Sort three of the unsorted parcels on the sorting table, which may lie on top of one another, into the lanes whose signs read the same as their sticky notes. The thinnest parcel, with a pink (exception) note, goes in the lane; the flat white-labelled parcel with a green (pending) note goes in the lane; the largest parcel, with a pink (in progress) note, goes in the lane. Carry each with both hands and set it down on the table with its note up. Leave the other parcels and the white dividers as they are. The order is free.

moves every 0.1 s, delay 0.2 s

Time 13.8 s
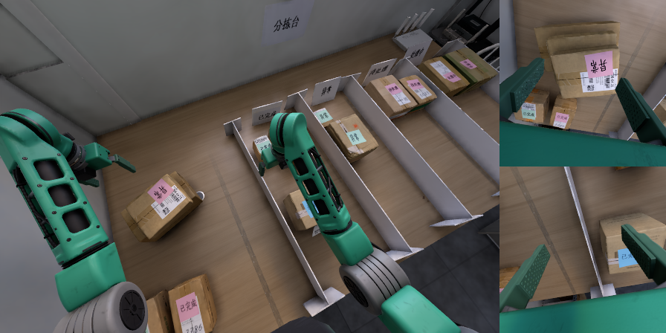C569 R525654309500600500591500541104e568612227 L394635294500600500591500541104e440592214

hold
R499501500500495501500 L505502498501505500500
R497501499501488502500 L513506495502512499500
R495502498501479503500 L523512490503521499500
R492503496501471504500 L531517486504529499500
R490504497502466504500 L536519483504534498500
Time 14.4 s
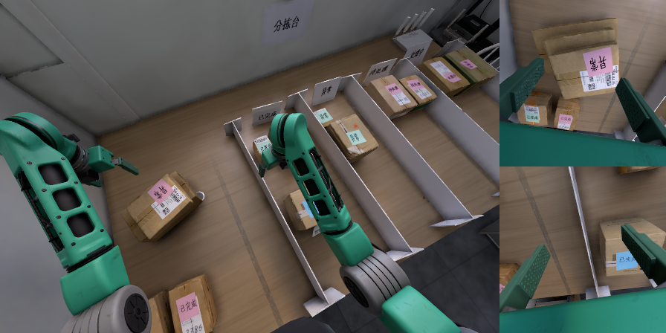C569 R524654309498600501587501550104e568612227 L397636293501600502595499532104e441594213

R490504496502464505500 L539520482504536498500
R489504496502463505500 L540520482505537498500
R490503496502462506500 L541521482505538498500
R490504495502462506500 L541521482505538497500
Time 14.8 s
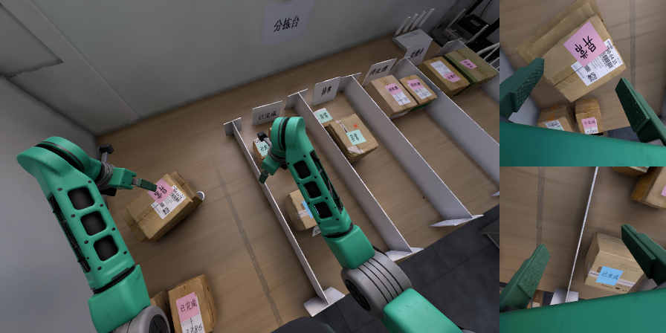C569 R520656307492600500555504583104e569612225 L411643287504600507599497486104e448602202

R490504496502462506500 L541520482505538497500
R490504495502464505500e500495500 L539519482505536498500e510508483
R491503496502467505500 L536518483504533498500
R492502496502471504500 L531516485504529498500
